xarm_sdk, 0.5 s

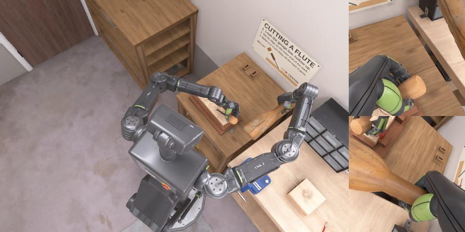R 603 -306 1088, -14 -36 -92, 35 85 -39, 0, tips 14 49 119, 21 45 123, 4 42 123, -12 47 122, -27 47 108. L 467 -104 985, -33 -38 -87, -92 35 19, 32, tips 6 -20 123, 20 -66 125, 4 -67 126, -12 -67 122, -27 -62 109. Base. Camera -173 -203 2278, 33 26 -91, 59 -81 -2
right.set_servo_cartesian([602.6, -305.9, 1088.0, -157.0, 0.3, 157.6])
right.set_gripper_position(0)
right.move_thumb(14.1, 48.9, 119.3)
right.move_index(21.2, 44.8, 123.5)
right.move_middle(4.1, 42.1, 123.0)
right.move_ring(-12.2, 47.0, 121.9)
right.move_little(-27.0, 46.7, 108.0)
left.set_servo_cartesian([466.6, -103.6, 984.7, 167.5, -27.5, -105.3])
left.set_gripper_position(282)
left.move_thumb(6.2, -20.0, 123.4)
left.move_index(20.4, -66.2, 125.1)
left.move_middle(4.4, -67.4, 125.6)
left.move_ring(-12.4, -66.6, 121.7)
left.move_little(-27.1, -62.5, 108.5)
base.move(0.0, 0.0, 0.0)

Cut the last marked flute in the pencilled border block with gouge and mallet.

right.set_servo_cartesian([595.5, -306.2, 1090.5, -156.8, -1.0, 155.9])
right.move_thumb(27.9, 81.8, 97.0)
right.move_index(16.9, 13.9, 102.8)
right.move_middle(5.9, 33.0, 116.8)
right.move_little(-26.5, 47.0, 108.2)
left.set_servo_cartesian([467.1, -102.0, 983.8, 167.5, -27.5, -105.3])
left.set_gripper_position(141)
left.move_thumb(15.3, -58.0, 111.0)
left.move_index(19.6, -44.8, 117.2)
left.move_middle(4.8, -56.7, 121.4)
left.move_ring(-12.0, -62.1, 120.4)
left.move_little(-27.1, -62.3, 108.5)
base.move(0.0, 0.1, 0.0)
